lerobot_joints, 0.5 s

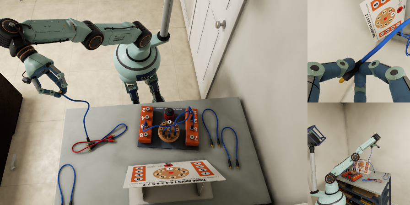R joints 74 46 10 -107 -105 18, 396 -464 557, 81 31 -50, -43 89 -14, 5, tips 0 -15 144, 4 7 143, -6 6 142. Torso joints 271. Base. Camera 906 -359 1213, -44 21 -87, 44 90 0
{"j1.pos": 73.8, "j2.pos": 46.3, "j3.pos": 10.1, "j4.pos": -107.3, "j5.pos": -104.7, "j6.pos": 18.2, "grip.pos": 4, "thumb_x.pos": 0.0, "thumb_y.pos": -14.9, "thumb_z.pos": 144.2, "index_x.pos": 3.6, "index_y.pos": 7.0, "index_z.pos": 143.3, "middle_x.pos": -6.2, "middle_y.pos": 6.3, "middle_z.pos": 141.6, "t1.pos": 271.2, "forward.pos": 0.0, "left.pos": 0.0, "turn_left.pos": 0.0}

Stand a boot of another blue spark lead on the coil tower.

{"j1.pos": 73.8, "j2.pos": 47.3, "j3.pos": 8.1, "j4.pos": -107.0, "j5.pos": -105.0, "j6.pos": 19.2, "grip.pos": 27, "thumb_x.pos": 0.0, "thumb_y.pos": 17.8, "thumb_z.pos": 120.4, "index_x.pos": -30.0, "index_y.pos": -17.0, "index_z.pos": 103.5, "middle_x.pos": 25.0, "middle_y.pos": -14.6, "middle_z.pos": 107.6, "t1.pos": 271.2, "forward.pos": 0.1, "left.pos": 0.2, "turn_left.pos": 0.0}
